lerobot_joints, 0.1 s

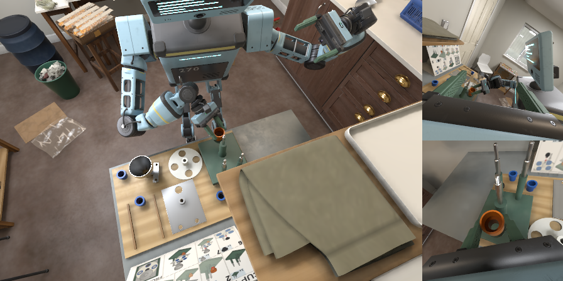R joints 78 19 -64 134 -152 92 47, 428 31 145, 57 47 -67, 64 -77 0, 47. L joints 49 64 36 119 -40 75 -2, 340 325 474, 31 -95 -7, -90 -31 31, 110. Torso joints 397. Base. Camera 849 -69 900, -46 7 -89, 17 99 0
{"right_j1.pos": 78.3, "right_j2.pos": 19.2, "right_j3.pos": -63.8, "right_j4.pos": 133.6, "right_j5.pos": -152.2, "right_j6.pos": 91.9, "right_j7.pos": 47.5, "right_grip.pos": 43, "left_j1.pos": 49.4, "left_j2.pos": 63.9, "left_j3.pos": 35.6, "left_j4.pos": 118.6, "left_j5.pos": -40.0, "left_j6.pos": 74.8, "left_j7.pos": -1.9, "left_grip.pos": 100, "t1.pos": 396.6, "forward.pos": 0.0, "left.pos": 0.0, "turn_left.pos": 0.0}

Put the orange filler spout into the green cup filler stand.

{"right_j1.pos": 77.8, "right_j2.pos": 19.5, "right_j3.pos": -64.3, "right_j4.pos": 133.5, "right_j5.pos": -153.0, "right_j6.pos": 91.3, "right_j7.pos": 47.4, "right_grip.pos": 37, "left_j1.pos": 49.3, "left_j2.pos": 63.9, "left_j3.pos": 35.6, "left_j4.pos": 118.6, "left_j5.pos": -40.0, "left_j6.pos": 74.8, "left_j7.pos": -1.9, "left_grip.pos": 100, "t1.pos": 396.6, "forward.pos": 0.0, "left.pos": 0.0, "turn_left.pos": 0.0}
